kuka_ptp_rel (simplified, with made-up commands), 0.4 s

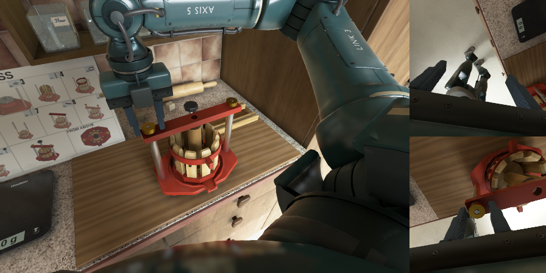R joints 111 41 -96 112 -73 91 -96, 405 -142 1144, 1 0 -100, -25 -97 0, 40. L joints 134 71 -94 127 -55 111 -78, 282 281 1244, 0 0 -100, 65 -76 0, 110. Torso joints 479. Base. Head -38 45. Camera 94 -50 1410, 56 -44 -70, -61 -79 0

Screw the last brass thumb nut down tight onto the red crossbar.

R: PTP_REL {A1 -0.02, A2 0.00, A3 0.02, A4 0.06, A5 -0.04, A6 0.02, A7 -0.13}
R: GRIP(32.7)
